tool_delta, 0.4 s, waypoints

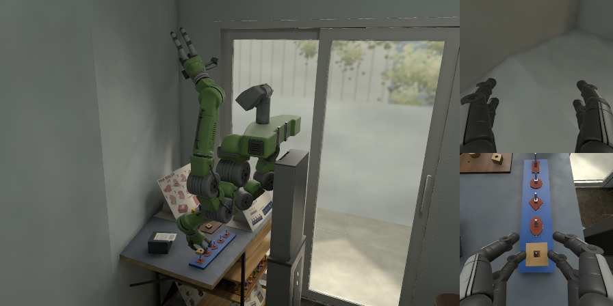R -132 1003 1665, 24 83 51, 90 0 -43, 53, tips 18 -35 147, 18 35 147, -18 26 150, -18 -25 150. L -179 -2 1401, -47 -68 56, 8 60 80, 126, tips 18 74 147, 18 -74 147, -18 -74 147, -18 74 147. Base. Camera 1099, 0 28 96, 100 -2 0

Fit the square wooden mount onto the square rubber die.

R499499499500499500501i500500500m500487497r500513497 L501501500i500500500m500500500r500500500 B500500500
